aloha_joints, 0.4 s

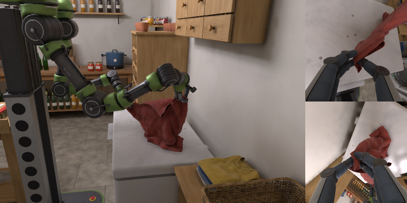R joints 18 28 94 59 -76 143, 697 -241 1151, 30 48 -82, -73 -45 -52, 0, tips 0 -8 145, 12 4 147, -12 4 146. L joints 0 -17 125 60 -81 80, 446 81 1003, 49 -33 -81, -13 -94 30, 0, tips 0 6 146, 12 -6 147, -12 -4 148. Torso joints 723. Base. Camera 392 -1234 1484, 14 94 -32, 99 -14 1
[0.003, -0.301, 2.176, 1.051, -1.421, 1.391, 0.00, 0.000, 0.006, 0.146, 0.012, -0.006, 0.147, -0.012, -0.004, 0.148, 0.308, 0.489, 1.637, 1.035, -1.328, 2.495, 0.00, 0.000, -0.008, 0.145, 0.012, 0.004, 0.147, -0.012, 0.004, 0.146, 0.723, 0.000, 0.000, 0.000]

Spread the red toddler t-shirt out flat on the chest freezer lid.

[0.120, -0.238, 2.074, 1.090, -1.544, 1.361, 0.00, 0.000, -0.024, 0.127, 0.012, 0.017, 0.134, -0.012, 0.020, 0.134, 0.234, 0.461, 1.539, 0.996, -1.197, 2.389, 0.00, 0.000, 0.020, 0.128, 0.012, -0.021, 0.133, -0.012, -0.017, 0.134, 0.723, 0.000, 0.000, 0.000]
